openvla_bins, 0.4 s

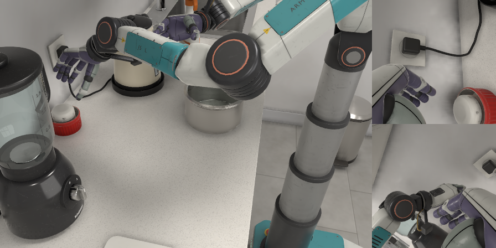R -30 -234 942, -8 62 -78, -100 -6 6, 85, tips 15 -3 122, 21 97 121, 4 98 123, -12 98 120, -28 96 101. L -295 -99 938, -49 82 28, 53 54 -66, 76, tips 15 -2 122, 21 -93 122, 4 -93 123, -12 -94 120, -28 -94 103. Camera 1564, 1 -78 -62

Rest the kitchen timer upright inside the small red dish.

128 128 128 128 128 128 233 128 128 128 128 128 128 128 128 128 128 128 128 128 128 128 151 116 111 128 128 128 217 128 128 128 128 128 128 128 128 128 128 128 128 128 128 128
